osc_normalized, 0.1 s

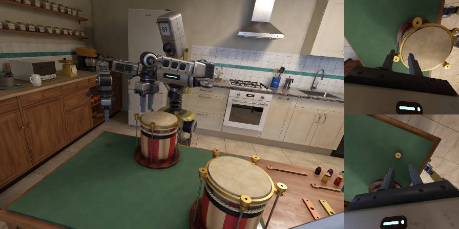R 501 -197 168, 0 0 -100, -73 -68 0, 39. L 550 77 298, 0 0 -100, -99 16 0, 36. Base. Camera 1212 463 572, -87 -34 -36, -40 91 8

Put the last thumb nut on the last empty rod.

[0.005, 0.001, -0.024, 0.000, 0.001, 0.042, 0.28, 0.007, 0.012, -0.001, 0.000, 0.000, 0.090, 0.34, 0.000, 0.000, 0.000]
